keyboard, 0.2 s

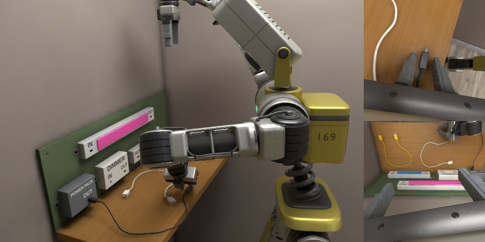R -38 72 1153, 0 100 0, -19 0 -98, 110. L -12 589 1031, 18 82 55, 95 -1 -30, 28. Base. Camera 614, -2 31 95, 100 5 0

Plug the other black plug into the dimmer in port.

L> d1 f5
